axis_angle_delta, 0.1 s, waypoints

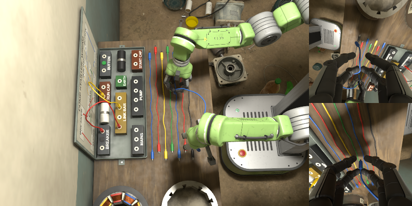R 537 -24 87, 8 24 -97, -96 26 -1, 16, tips 18 -16 147, 18 16 147, -18 8 146, -18 -9 146. L 486 216 199, 7 -13 -99, 97 24 4, 22, tips 18 19 147, 18 -19 147, -18 -8 144, -18 8 144. Base. Camera 609 462 1274, 1 -33 -94, -100 2 -2

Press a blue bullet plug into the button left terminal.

right position: -0.6 -0.1 0.2; rotation: 0.55 -0.05 -0.83 0.5; gripper: 1.7; thumb: 0.0 -0.1 0.0; index: 0.0 0.0 0.0; middle: 0.0 -2.3 -1.3; ring: 0.0 2.3 -1.3
left position: -1.1 0.7 -1.1; rotation: 0.47 0.23 -0.85 3.4; thumb: 0.0 0.0 0.0; index: 0.0 0.0 0.0; middle: 0.0 0.9 -0.4; ring: 0.0 -0.9 -0.4
base: 0.0 0.0 0.0
